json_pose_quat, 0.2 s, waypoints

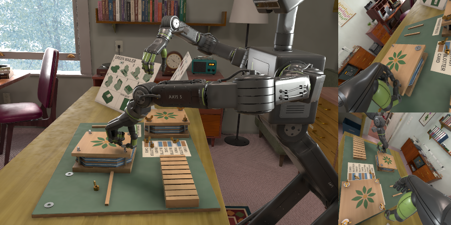R 463 -237 271, 0 0 -100, 69 72 0, 65, tips 15 7 124, 21 87 125, 4 87 125, -13 87 121, -27 90 109. L 593 184 95, -1 0 -100, -80 61 0, 8, tips 18 -31 107, 18 -63 108, 6 -45 66, -10 -42 59, -21 -40 54. Base. Camera 547 1094 508, -10 -95 -31, -99 10 2
{"right": {"position": [0.463, -0.237, 0.271], "rotation": [0.001, -0.374, -0.927, 0.001], "gripper": 0.065, "thumb": [0.015, 0.007, 0.124], "index": [0.021, 0.087, 0.125], "middle": [0.004, 0.087, 0.125], "ring": [-0.013, 0.087, 0.121], "little": [-0.027, 0.090, 0.109]}, "left": {"position": [0.593, 0.184, 0.095], "rotation": [0.003, 0.444, -0.896, 0.000], "gripper": 0.008, "thumb": [0.018, -0.031, 0.107], "index": [0.018, -0.063, 0.108], "middle": [0.006, -0.045, 0.066], "ring": [-0.010, -0.042, 0.059], "little": [-0.021, -0.040, 0.054]}, "base": [0.000, 0.000, 0.000]}

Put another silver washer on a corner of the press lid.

{"right": {"position": [0.463, -0.238, 0.271], "rotation": [0.001, -0.374, -0.927, 0.000], "gripper": 0.066}, "left": {"position": [0.595, 0.184, 0.090], "rotation": [0.003, 0.444, -0.896, -0.001], "gripper": 0.004, "thumb": [0.018, -0.032, 0.105], "index": [0.019, -0.059, 0.106]}}
